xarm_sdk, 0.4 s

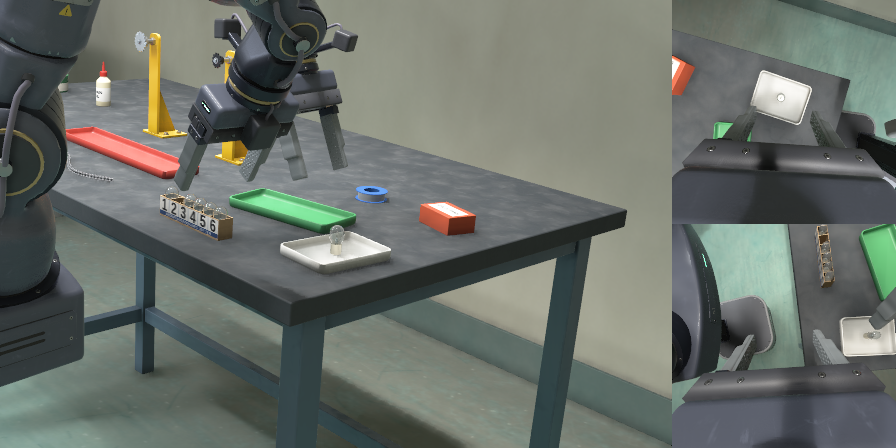R 342 -199 140, 7 50 -87, 99 -15 0, 82. L 530 -195 123, 3 -39 -92, -100 -6 0, 78. Camera -438 -1006 433, 75 60 -30, 64 -76 7
right.set_servo_cartesian([341.5, -199.1, 140.4, -179.8, -30.1, 81.5])
right.set_gripper_position(633)
left.set_servo_cartesian([529.7, -195.4, 122.8, -179.9, -23.1, -86.4])
left.set_gripper_position(603)

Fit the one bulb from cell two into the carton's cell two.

right.set_servo_cartesian([341.4, -191.9, 136.1, -180.3, -27.9, 83.4])
right.set_gripper_position(572)
left.set_servo_cartesian([538.3, -228.4, 93.8, -179.9, -21.9, -86.9])
left.set_gripper_position(541)
